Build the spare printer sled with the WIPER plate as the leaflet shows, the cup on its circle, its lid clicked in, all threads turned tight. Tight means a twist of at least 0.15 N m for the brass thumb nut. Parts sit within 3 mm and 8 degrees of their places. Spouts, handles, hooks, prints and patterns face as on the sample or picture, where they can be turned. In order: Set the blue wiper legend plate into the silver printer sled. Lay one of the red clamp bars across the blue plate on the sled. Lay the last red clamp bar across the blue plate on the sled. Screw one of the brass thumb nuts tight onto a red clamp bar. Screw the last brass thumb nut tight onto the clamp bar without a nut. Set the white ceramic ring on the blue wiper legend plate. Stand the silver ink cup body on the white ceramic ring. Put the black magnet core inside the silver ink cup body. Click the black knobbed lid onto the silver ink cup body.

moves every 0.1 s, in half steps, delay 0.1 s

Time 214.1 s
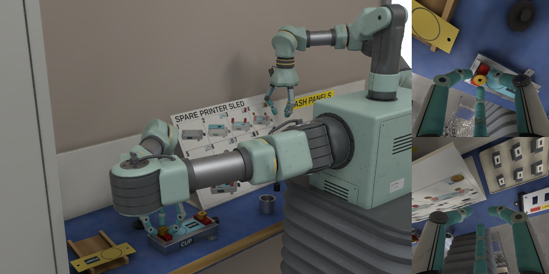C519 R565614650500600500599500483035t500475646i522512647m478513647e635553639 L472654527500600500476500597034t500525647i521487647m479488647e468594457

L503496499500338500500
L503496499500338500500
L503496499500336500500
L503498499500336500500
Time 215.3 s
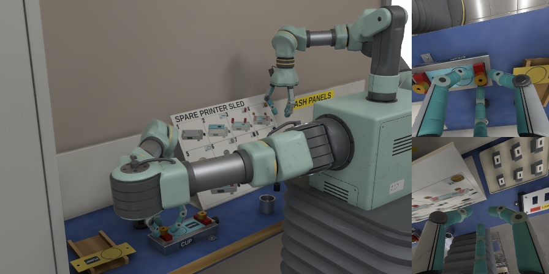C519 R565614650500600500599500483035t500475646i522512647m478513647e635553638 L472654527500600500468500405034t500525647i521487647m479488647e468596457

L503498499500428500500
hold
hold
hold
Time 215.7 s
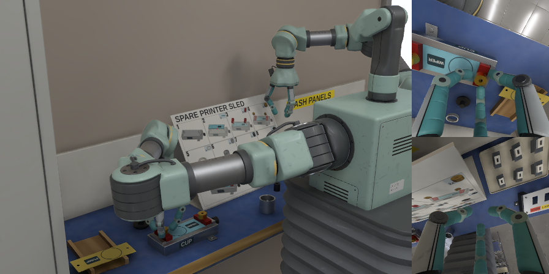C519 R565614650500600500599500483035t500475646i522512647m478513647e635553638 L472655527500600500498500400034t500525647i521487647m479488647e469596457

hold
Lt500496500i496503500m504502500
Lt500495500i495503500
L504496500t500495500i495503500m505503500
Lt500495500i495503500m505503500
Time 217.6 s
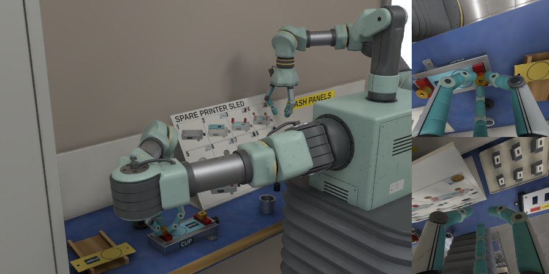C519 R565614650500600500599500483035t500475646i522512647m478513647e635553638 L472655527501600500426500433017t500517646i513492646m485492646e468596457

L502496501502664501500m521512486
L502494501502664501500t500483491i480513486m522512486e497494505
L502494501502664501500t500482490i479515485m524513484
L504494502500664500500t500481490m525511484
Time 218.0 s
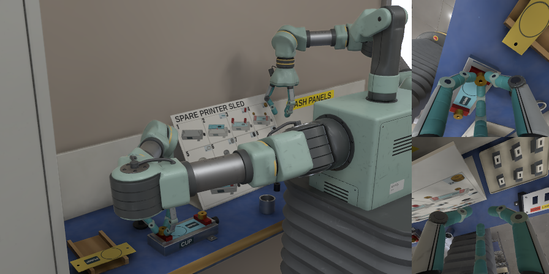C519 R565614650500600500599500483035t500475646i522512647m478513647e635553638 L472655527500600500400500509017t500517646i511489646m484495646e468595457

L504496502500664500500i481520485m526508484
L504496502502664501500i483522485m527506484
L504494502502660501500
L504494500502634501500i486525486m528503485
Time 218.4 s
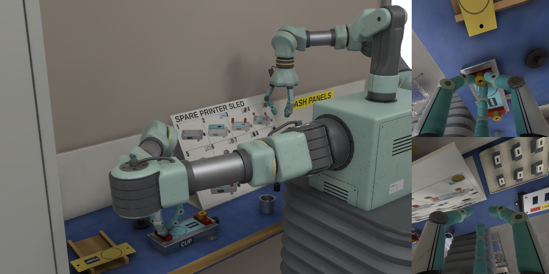C519 R565614650500600500599500483035t500475646i522512647m478513647e635553638 L472655527500600499431501572017t500516645i509487645m483498645e468595457

L504494500500604500500t499483491i488527486m529501485
L506494501500580500500i490529486m529498486
L503494499499564502500t499483491i491531485m526494488
L500494500502560501500t499484492i492531486m525491490
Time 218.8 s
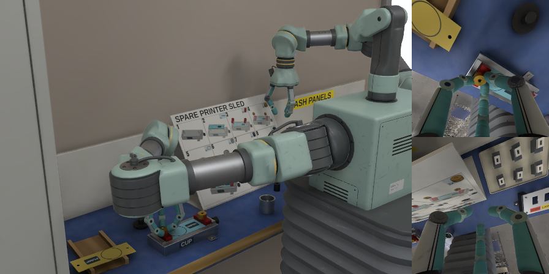C519 R565614650500600500599500483035t500475646i522512647m478513647e635553638 L472655527500600500489500599016t500516645i508484645m485502644e468595457

L501494498500556500500t499486492m524489490
L503498499500488500500t499486492i493530487
Lt499486492
Lt499486492
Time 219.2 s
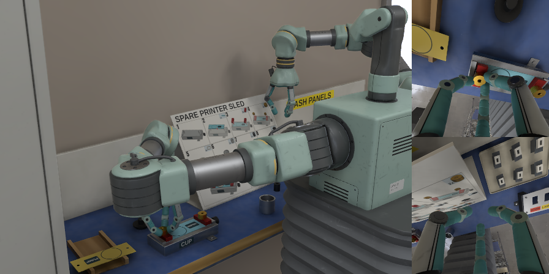C519 R565614650500600500599500483035t500475646i522512647m478513647e635553638 L472655527500600500510500600016t500516645i507484645m485502644e468595457

Lt499486493
L501496498500494500500t499486493
Lt499492496i492516493m513498495
Lt500499500i499502500m501500500
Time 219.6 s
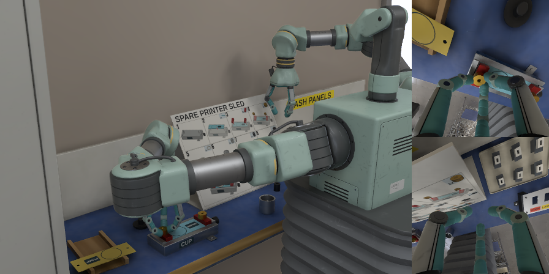C519 R565614650500600500599500483035t500475646i522512647m478513647e635553638 L472655527500600500494500600016t500515645i510485645m486501644e468595457

Lt500501500i501499500m499499500
Lt500502500i503499500m498498500
Lt500503500i504499500m498497500
Lt500508500i509499500m494492500
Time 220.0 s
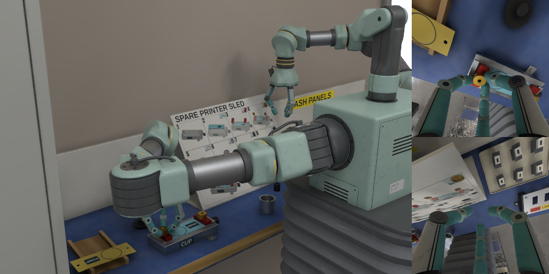C519 R565614650500600500599500483035t500475646i522512647m478513647e635553638 L472655527500600500494500600022t500518645i511482646m482501645e468595457

Lt500517501i517497501m484486501
Lt500524501i523495501m479479501
Li520495501m484484502
Li513497500
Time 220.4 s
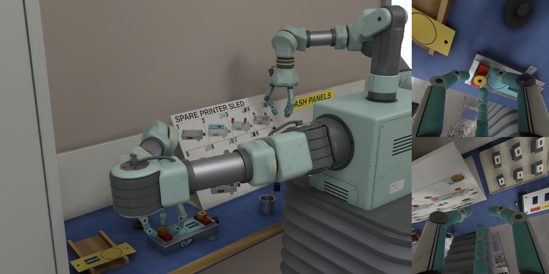C519 R565614650500600500599500483035t500475646i522512647m478513647e635553638 L472655527500600500494500600058t500538647i529479647m466484646e468595457

hold
Lm499498500
Li501500500
hold
hold
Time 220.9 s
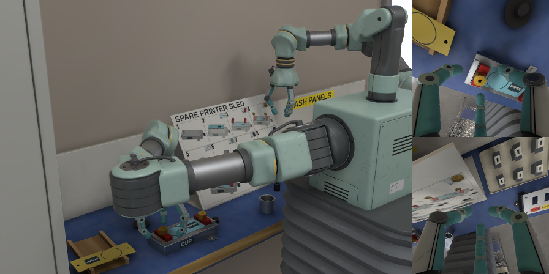C519 R565614650500600500599500483035t500475646i522512647m478513647e635553638 L472655527500600500494500600073t500544647i538477647m461478647e468595457

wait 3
L500490504500496500500
L494476513500486500500
L483466530500470500500
L469466554500448500500
L456474574500426500500
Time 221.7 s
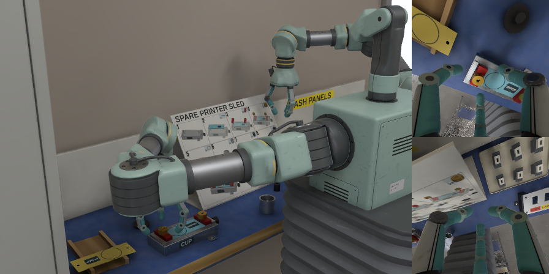C519 R565614650500600500599500483035t500475646i522512647m478513647e635553638 L471652529500600500486501599073t500544647i538477647m461478647e468595459

L448484592500410500500
L440494602499400502500
L439498606501396503500
L438502608501394503500
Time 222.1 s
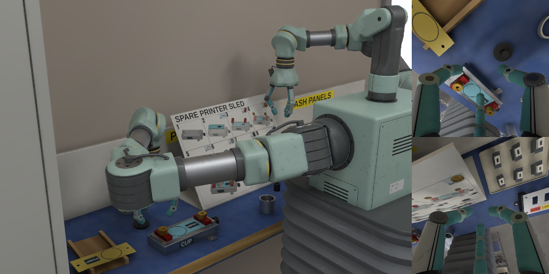C519 R565614650500600500599500483035t500475646i522512647m478513647e635553638 L461650545501600499440501580073t500544647i538477647m461478647e463599475

L438506608501394503500
L438510608502394501500
L438514608500394500500
L439518606500396500500
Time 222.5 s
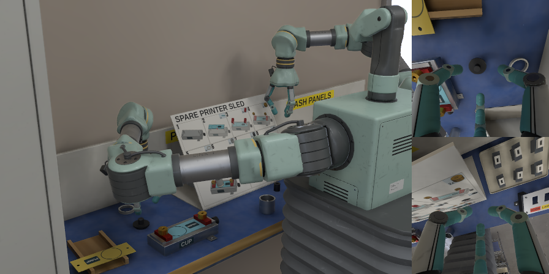C519 R565614650500600500599500483035t500475646i522512647m478513647e635553638 L453652559500600500410500543073t500544647i538477647m461478647e462602487

L441522600499400502500
L449526589499412502500e513508609
L461530570501430503500
L472528547501452503500
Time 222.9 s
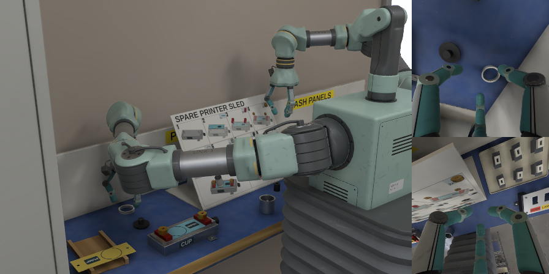C519 R565614650500600500599500483035t500475646i522512647m478513647e635553638 L443656575501600499400501490073t500544647i538477647m461478647e463605507

L485520526501472503500
hold
hold
hold
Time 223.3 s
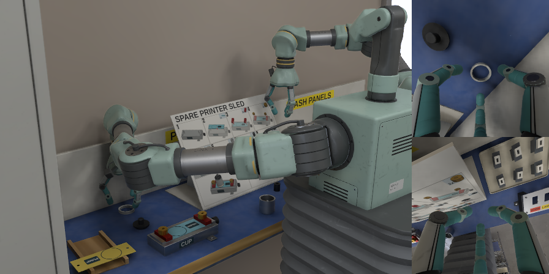C519 R565614650500600500599500483035t500475646i522512647m478513647e635553638 L441659578500600500402500478073t500544647i538477647m461478647e464606511

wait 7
L503496499
hold
hold
hold
hold
hold
L503510499500502500500t500495500i496503500m504503500
L502524501502504501500
L502536501t500495500i496503500m504502500
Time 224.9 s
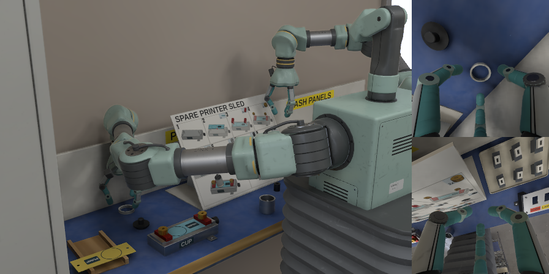C519 R565614650500600500599500483035t500475646i522512647m478513647e635553638 L441659578500600500402500478072t500544647i538478647m462478647e464606511

L502538501t500496499i495503499m505502499
L503528499500502500500t500491498i488507497m512507497
Lt500500501i499500500m501500500
Lt500503501i503498501
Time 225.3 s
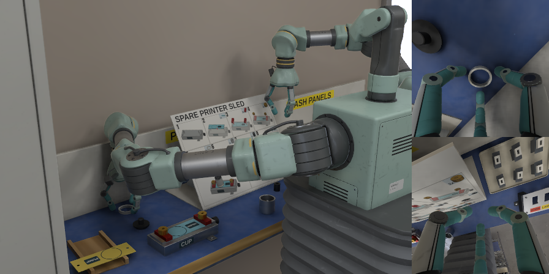C519 R565614650500600500599500483035t500475646i522512647m478513647e635553638 L441665578500600500402500480051t500534645i528484645m471483645e464610511

hold
hold
Li503498501m498499501
Lt500496500i498501501m502502501
Lt500489500i497502500m503502500
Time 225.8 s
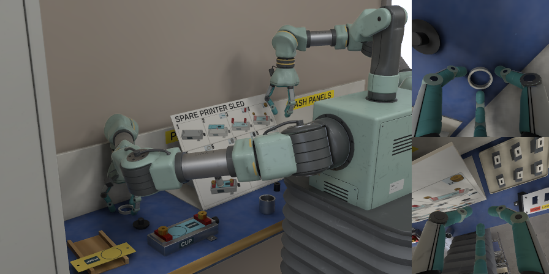C519 R565614650500600500599500483035t500475646i522512647m478513647e635553638 L441665578500600500402500480059t500539647i532481646m468481646e464610512

Lt500493500i496502500m504503500
Lt500495500i495503500m505503500
Lt500497500
Li496502500m504502500
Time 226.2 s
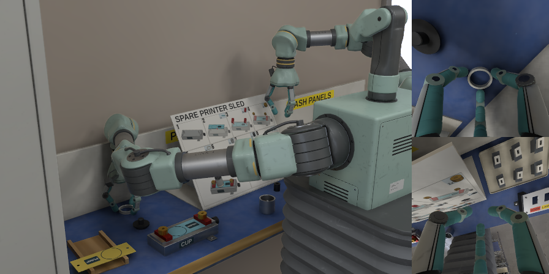C519 R565614650500600500599500483035t500475646i522512647m478513647e635553638 L441665579500600500402500481049t500531647i529483646m471483647e465610512

Lt500498499m503502499
Lt500495498i493504498m507504498
Lt500491497i489506496m511506496
Li489507496m511506496
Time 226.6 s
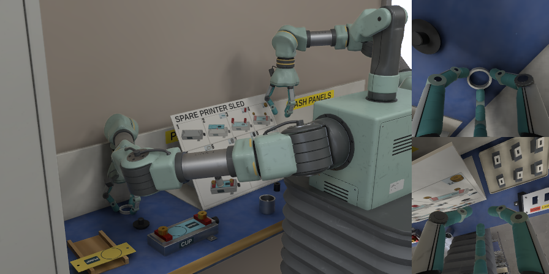C519 R565614650500600500599500483035t500475646i522512647m478513647e635553638 L441665578500600500402500480044t500528646i527484646m474485646e465610512

L503496499
L505480494
L512462486500502500500
L531444464502508501500
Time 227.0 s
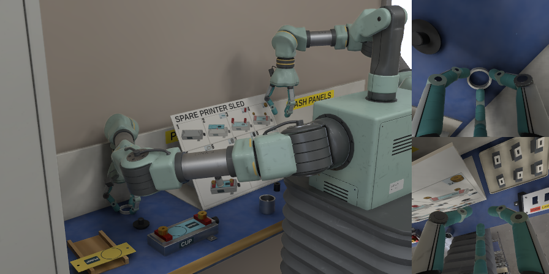C519 R565614650500600500599500483035t500475646i522512647m478513647e635553638 L441665578500600500402500480042t500527646i526485646m474485646e464610512

L553438442502514501500
L578442414500520500500
L594450395500524500500
L605458383498526499500
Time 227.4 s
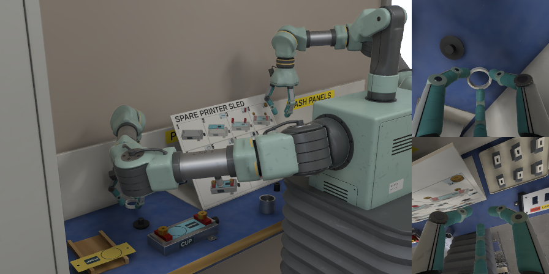C519 R565614650500600500599500483035t500475646i522512647m478513647e635553638 L450655568499600501401499489042t500527646i526485646m474485646e462605499

L611466376498528499500
L611472374498528499500
L611478374498528499500
L607484379499528497500
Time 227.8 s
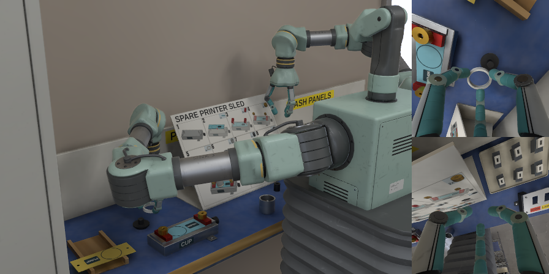C519 R565614650500600500599500483035t500475646i522512647m478513647e635553638 L464652553499600500400499501042t500527646i526485646m474485646e462603485

L599492391499524497500
L578508414499520497500
L557520439498514499500
L533520465
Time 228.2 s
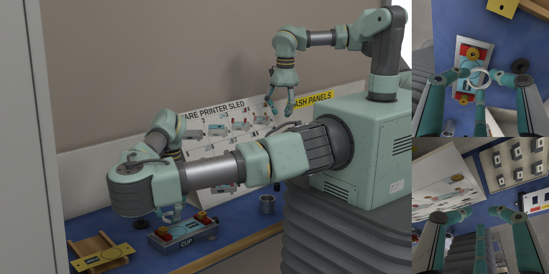C519 R565613650500600500599500483035t500475646i522512647m478513647e635553638 L477651537500600500401500513042t500527646i526485646m474485646e464600469

hold
hold
hold
hold
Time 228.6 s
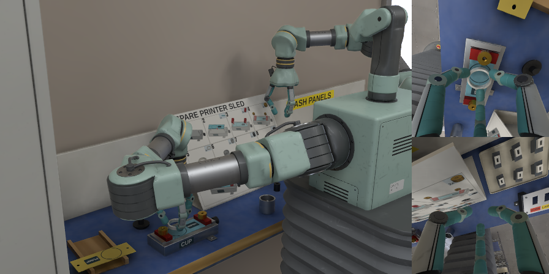C519 R565614650500600500599500483035t500475646i522512647m478513647e635553638 L480653534500600500401500516042t500527646i526485646m474485646e466600466

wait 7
L504500500500502500500
L504502502500504500500
L503506504500506500500
L501510503i489505496
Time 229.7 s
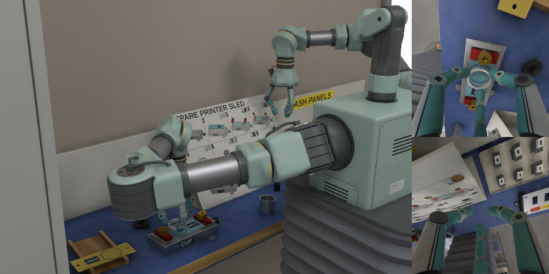C519 R565614650500600500599500483035t500475646i522512647m478513647e635553638 L480654534500600500401500516042t500527646i526485646m474485646e466601466

L502512501
L503514499
L503514499
L503514499
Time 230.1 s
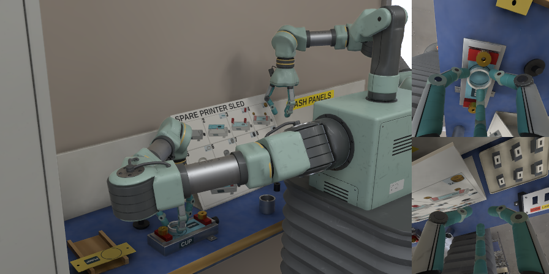C519 R565614650500600500599500483035t500475646i522512647m478513647e635553638 L480656534500600500402500518042t500527646i526485646m474485646e466601466

L503510499
L503506499
hold
hold
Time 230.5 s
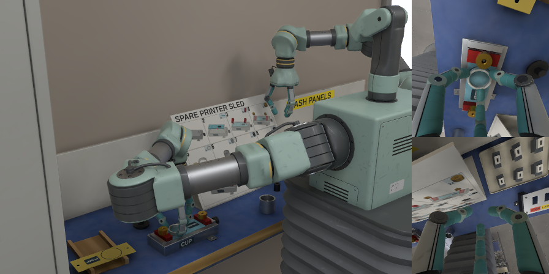C519 R565614650500600500599500483035t500475646i522512647m478513647e635553638 L480658535500600500402500518042t500527646i526485646m474485646e466602466

L503498499
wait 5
Lt500496499i494504498m506503498
Lt500499500i499501500m501501500
Lt500501500i501499500m499499500
Lt500502500i502498500m498499500
Lt500504500i503498500m497498500
Lt500508500i505497500m494497500
Lt500517500i510494500m487492500
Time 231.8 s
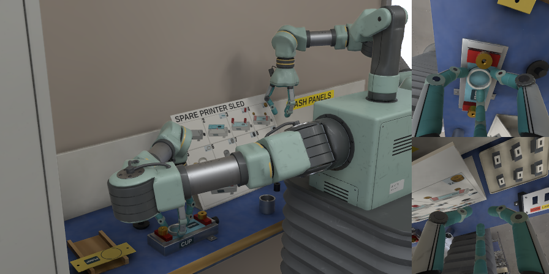C519 R565614650500600500599500483035t500475646i522512647m478513647e635553638 L480658535500600500402500518048t500530646i529483646m472484646e466602466

Lt500518499i508495500m485491500
Lt500510500i506497500m486492500
Lt500501500m490494500
hold
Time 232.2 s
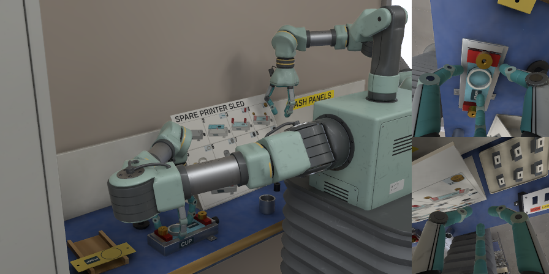C519 R565614650500600500599500483035t500475646i522512647m478513647e635553638 L480658534500600500402500518077t500547646i537478646m458476646e466602466

Lt500497500
Lm500500501
Lm502501501
Lm503501501
Lm504502501
L504490500m505502500
L506472501499496502500m505503500
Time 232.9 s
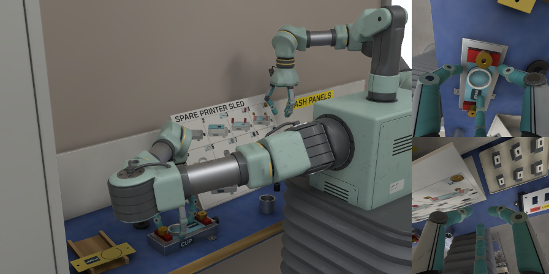C519 R565614650500600500599500483035t500475646i522512647m478513647e635553638 L480658535500600500402500518076t500544646i538478646m457475647e466602466

L521454512499490502500m505503500
L547442530499474502500
L581444553500460500500
L609454572500448500500
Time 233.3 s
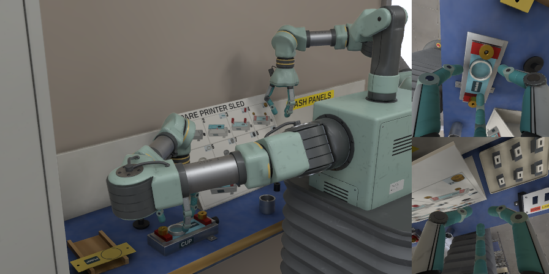C519 R565614650500600500599500483035t500475646i522512647m478513647e635553638 L483652537500600500401500512073t500544646i538478646m461477647e465601468

L630468585500452500500
L641476590500472500500e495530694
L645482590500500500500e509514703
L648486589500530500500
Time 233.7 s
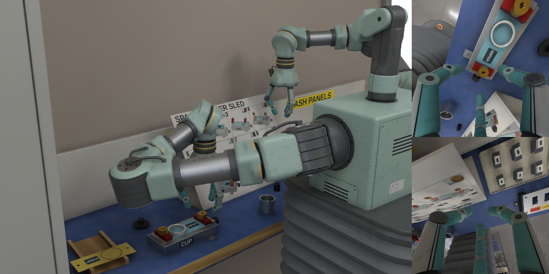C519 R565614650500600500599500483035t500475646i522512647m478513647e635553638 L501647549500600500400500490073t500544646i538478646m461478647e462606491

L649488587500548500500
L650492585501548498500e556490697
L647494582501536498500e570490687
L640500578501518498500
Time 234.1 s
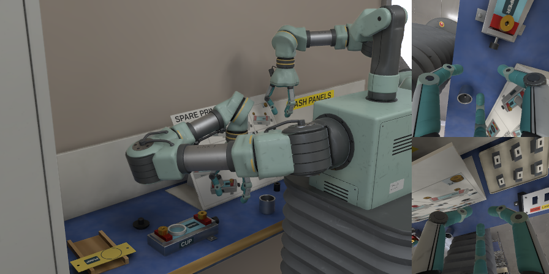C519 R565614650500600500599500483035t500475646i522512647m478513647e635553638 L523646562500600500401500511073t500544646i538478646m461478647e466606521

L625506568500504500500e580498645
L597516552500496500500e565502604
L567520536
L538516519
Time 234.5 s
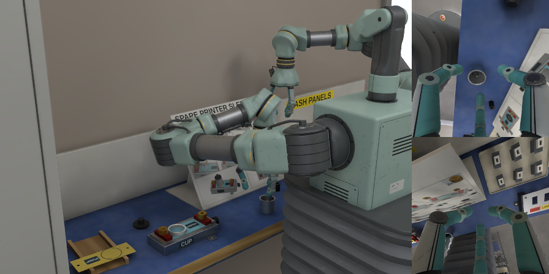C519 R566614650500600500599500483035t500475646i522512647m478513647e635553638 L540647573499600499401499514073t500544646i538478646m461478647e478606545

hold
hold
hold
hold
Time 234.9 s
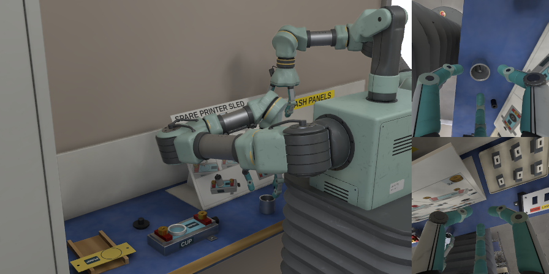C519 R565614650500600500599500483035t500475646i522512647m478513647e635553638 L544649574500600499401500513073t500544646i538478646m461478647e481606549

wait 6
L499498497
hold
hold
L500500496
hold
hold
hold
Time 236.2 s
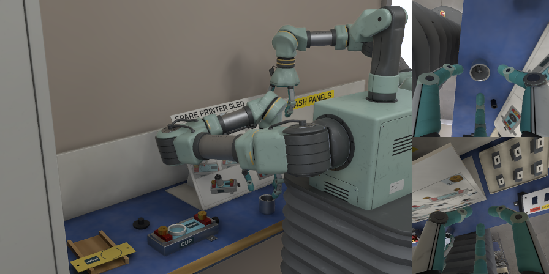C519 R565614650500600500599500483035t500475646i522512647m478513647e635553638 L543649574500600500401500513073t500544646i538478646m461478647e481606549

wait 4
L501508498501502498500t500495501i496502501m504503500
L503520499503504499500
L501532498t500495500i496502500m505503500
L501538498t500497499i496502499m505502499
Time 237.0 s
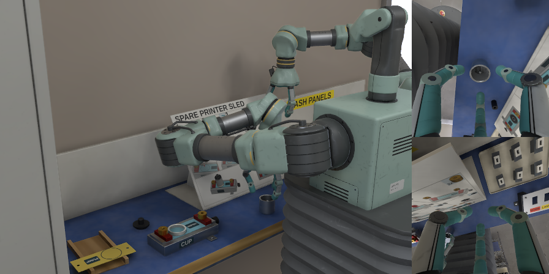C519 R565614650500600500599500483035t500475646i522512647m478513647e635553638 L544651574500600500401500514065t500540647i535480647m464480647e481607548

L501538498t500493498i491505498m509505498
L501534498t500499500i499500500m501500500
L501524498t500502501
L501514498500500500500t500503501m496498501
